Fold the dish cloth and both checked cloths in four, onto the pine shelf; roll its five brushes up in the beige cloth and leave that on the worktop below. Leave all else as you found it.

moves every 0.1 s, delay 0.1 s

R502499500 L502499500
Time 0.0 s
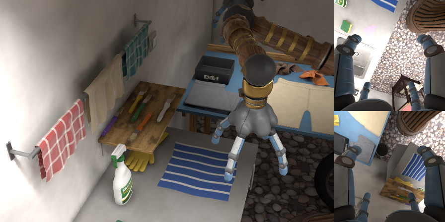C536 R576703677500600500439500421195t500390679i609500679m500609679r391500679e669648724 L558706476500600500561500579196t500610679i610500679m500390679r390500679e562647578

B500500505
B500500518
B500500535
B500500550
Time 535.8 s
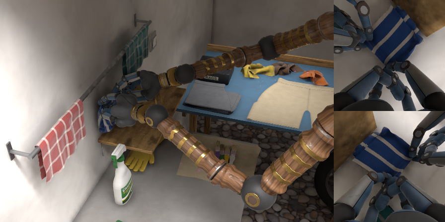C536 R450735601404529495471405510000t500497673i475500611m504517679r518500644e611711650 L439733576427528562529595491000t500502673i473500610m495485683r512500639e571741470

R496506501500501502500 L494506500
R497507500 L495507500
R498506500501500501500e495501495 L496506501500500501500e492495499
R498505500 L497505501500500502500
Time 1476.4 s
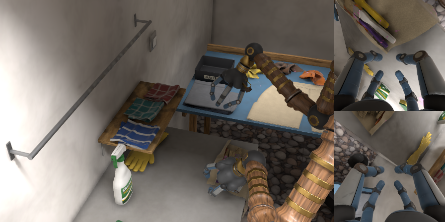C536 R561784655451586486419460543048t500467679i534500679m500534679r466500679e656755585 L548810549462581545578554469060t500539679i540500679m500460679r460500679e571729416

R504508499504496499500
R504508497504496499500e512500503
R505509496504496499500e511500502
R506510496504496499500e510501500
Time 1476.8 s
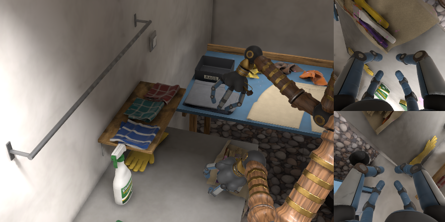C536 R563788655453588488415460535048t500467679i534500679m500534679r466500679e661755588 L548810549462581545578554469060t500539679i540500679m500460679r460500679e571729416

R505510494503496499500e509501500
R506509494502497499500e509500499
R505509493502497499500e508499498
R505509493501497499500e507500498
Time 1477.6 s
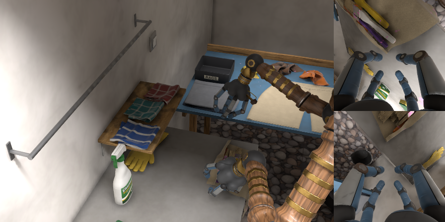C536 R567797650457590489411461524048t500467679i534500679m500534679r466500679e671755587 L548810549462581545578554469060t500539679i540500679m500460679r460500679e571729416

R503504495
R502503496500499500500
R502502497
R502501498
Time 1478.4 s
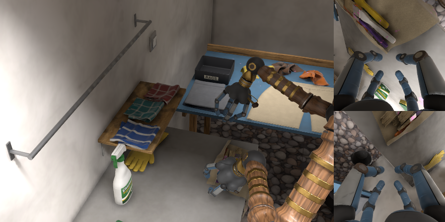C536 R568799647457590489411460522048t500467679i534500679m500534679r466500679e674755587 L548810549462581545578554469060t500539679i540500679m500460679r460500679e571729416

R509504486501500503500e525497497
R511504484501501504500i504500500
R512505483501501505500
R512506481501500505500
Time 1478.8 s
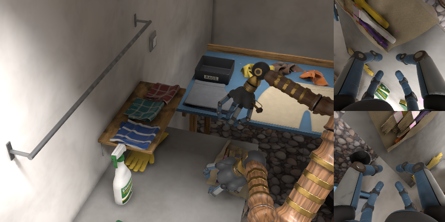C536 R572802641454588491413456522059t500461679i540500679m500540679r461500679e685754586 L548810549462581545578554469060t500539679i540500679m500460679r460500679e571729416

R512506480501500505500
R513506481500501505500
R512506482500501505500
R511506483500501504500
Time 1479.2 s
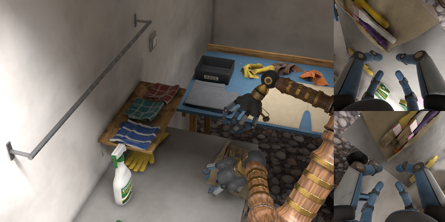C536 R576804634448585492416451522060t500461679i540500679m500540679r461500679e701750584 L548810549462581545578554469060t500539679i540500679m500460679r460500679e571729416

R509504486501500503500
R508503489501500503500
hold
R502500498
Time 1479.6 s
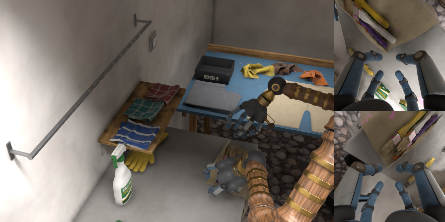C536 R579806628444583494419446522060t500461679i540500679m500540679r461500679e710746582 L548810549462581545578554469060t500539679i540500679m500460679r460500679e571729416

hold
hold
Li494500501
hold
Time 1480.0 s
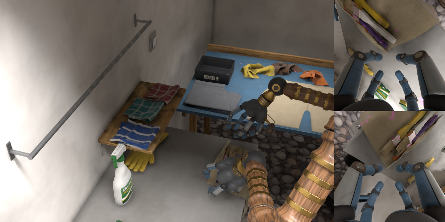C536 R579806627444582494419446523060t500461679i540500679m500540679r461500679e711746581 L548810549462581545578554469060t500539679i540500679m500460679r460500679e571729416

Li487500495
Li487500495
Li487500494
Li487500494
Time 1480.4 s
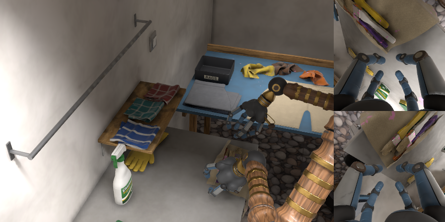C536 R580806627444582494419446522060t500461679i540500679m500540679r461500679e711746581 L548810549462581545578554469060t500540679i529500676m500460679r460500679e571729416

Li488500493
Li488500493
Li488500492
Li489500492
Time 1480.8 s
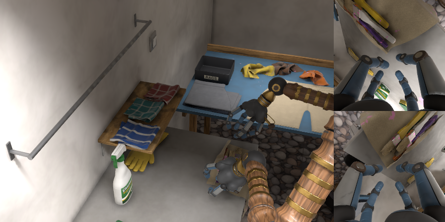C536 R580806627444582494419446522060t500461679i540500679m500540679r461500679e711746581 L548810549462581545578554469060t500539679i513500668m500460679r460500679e571729416

Li489500492
Li490500491
Li490500491r506500501
Li490500491
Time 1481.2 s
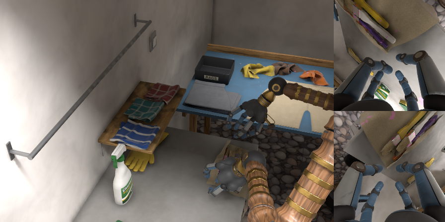C536 R580806627444582494419446522060t500461679i540500679m500540679r461500679e711746581 L548810549462581545578554469059t500539679i500500658m500460679r460500679e571729416

Li491500490r513500495
Li491500490r513500495
Li492500490r513500495
Li492500490r513500494
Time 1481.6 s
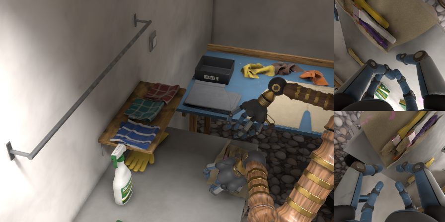C536 R580806627444582494419446522060t500461679i540500679m500540679r461500679e711746581 L548810549462581545578554469059t500539679i489500646m500460679r473500676e571729416

Li493500489r512500493
Li493500489r512500493
Li494500489r511500494
Li494500489r509500495
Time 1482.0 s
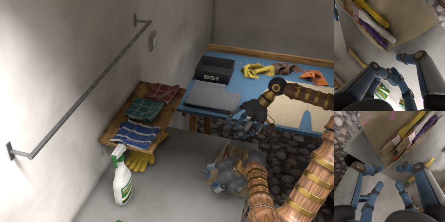C536 R580806627444582494419446522060t500461679i540500679m500540679r461500679e711746581 L548810549462581545578554469059t500539679i481500634m500460679r487500669e571729416

Li495500489r509500495
Li495500489r509500495
Li497500491r508500495
Lt500491502i499500493m500497500r508500495
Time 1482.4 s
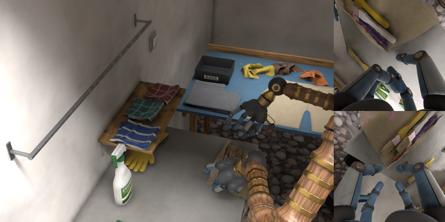C536 R580806627444582494419446522060t500461679i540500679m500540679r461500679e711746581 L548810549462581545578554469059t500539679i474500621m500460679r498500663e571729416

Lt500493503i500500495r508500495
Lt500493503i500500496r508500495
Lt500492502m500499500r508500495
Lt500490500r508500494
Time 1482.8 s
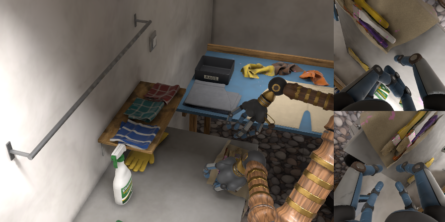C536 R580806627444582494419446522060t500461679i540500679m500540679r461500679e711746581 L548810549462581545578554469055t500532682i474500614m500458679r507500657e571729416

Lt500488498i500500499r508500494
Lt500488497r507500495
Lr505500496
hold
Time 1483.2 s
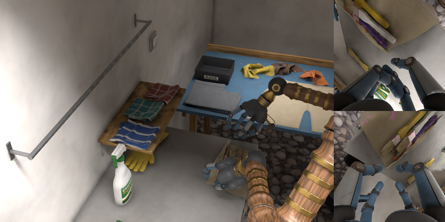C536 R580806627444582494419446522060t500461679i540500679m500540679r461500679e711746581 L548810549462581545578554469041t500518680i474500613m500458679r514500652e571729416

Lt500498499
Lt500496497
hold
Lt500497497
Ri494500501 Lt500497497
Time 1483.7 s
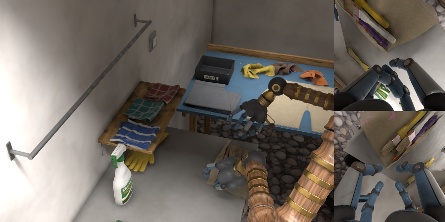C536 R580806627444582494419446522060t500461679i540500679m500540679r461500679e711746581 L548810549462581545578554469035t500512677i475500613m500458679r515500652e571729416

Lt500498498
Ri487500495
Ri487500495
Ri487500494
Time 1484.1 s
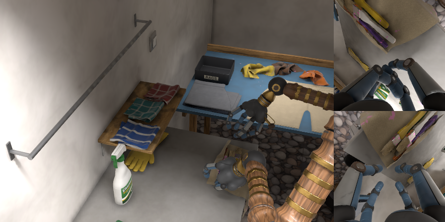C536 R580806627444582494419446522060t500461679i533500679m500540679r461500679e711746581 L548810549462581545578554469032t500509675i475500613m500458679r515500652e571729416

Ri487500494
Ri488500493
Ri488500493 Lt500501501
Ri488500493
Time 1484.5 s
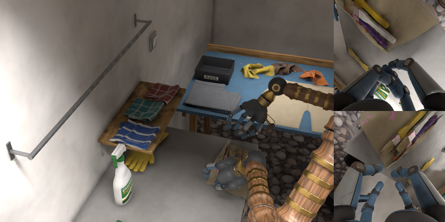C536 R580806627444582494419446522060t500461679i517500671m500540679r461500679e711746581 L548810549462581545578554469032t500509675i475500613m500458679r515500652e571729416

Ri489500492
Ri489500492
Ri490500491
Ri490500491
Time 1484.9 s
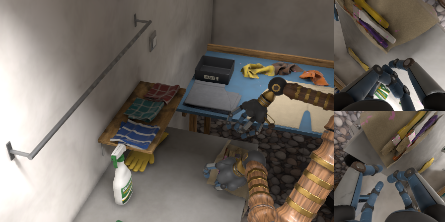C536 R580806627444582494419446522060t500461679i504500662m500540679r461500679e711746581 L548810549462581545578554469033t500511676i475500613m500458679r515500652e571729416

Ri490500491r506500501
Ri491500490
Ri491500490r513500495
Ri492500490r513500495
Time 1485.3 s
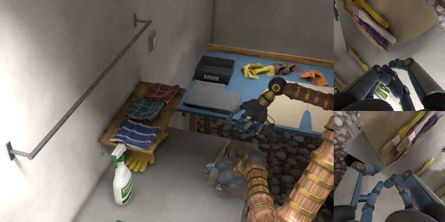C536 R580806627444582494419446522060t500461679i492500652m500540679r464500680e711746581 L548810549462581545578554469033t500511676i475500613m500458679r515500652e571729416

Ri492500489r513500494
Ri493500489r513500494
Ri493500489r512500493
Ri494500489r512500493
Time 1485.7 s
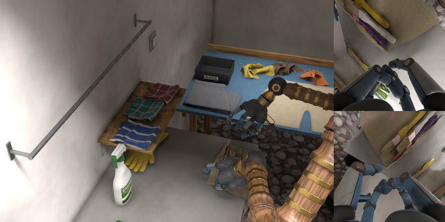C536 R580806627444582494419446522060t500461679i483500639m500540679r479500674e711746581 L548810549462581545578554469033t500511676i475500613m500458679r515500652e571729416

Ri494500489r511500494
Ri495500489r509500495
Ri496500489r509500495
Ri497500491r509500495
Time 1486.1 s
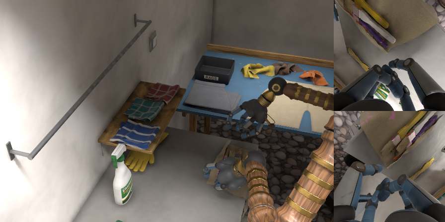C536 R580806627444582494419446522060t500461679i476500626m500540679r492500666e711746581 L548810549462581545578554469033t500511676i475500613m500458679r515500652e571729416

Ri499500493r508500495
Rt500509501i500500494m500502500r508500495
Rt500507503r508500495
Rt500507503r508500495
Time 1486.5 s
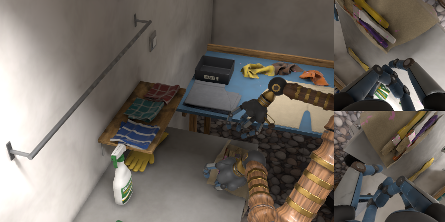C536 R580806627444582494419446522060t500461679i474500617m500540679r501500661e711746581 L548810549462581545578554469033t500511676i475500613m500458679r515500652e571729416

Rt500507502r508500495
Rt500510500r508500494
Rt500512498r508500494
Rt500513497r506500495
